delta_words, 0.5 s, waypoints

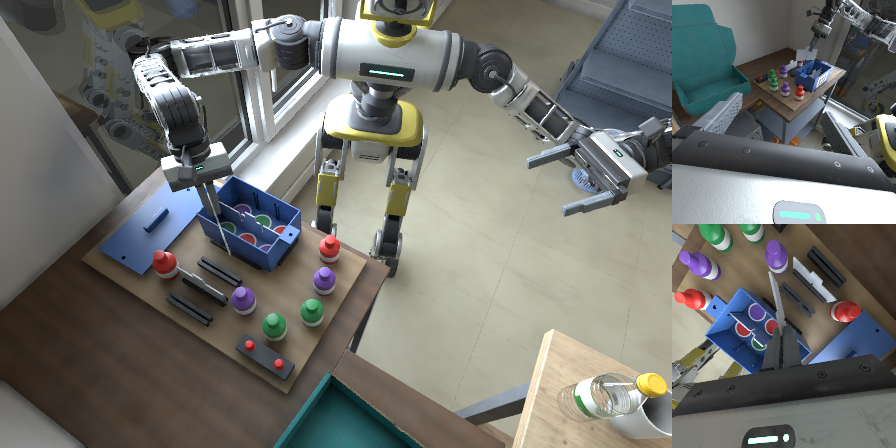R -209 649 437, 13 95 -29, -91 0 -42, 2. L 400 517 419, -93 32 -20, -15 17 97, 110. Base. Camera 837, 4 85 53, 100 -5 0

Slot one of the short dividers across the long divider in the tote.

R right 19 up 2 away 40 cw 33 close 2 L right 0
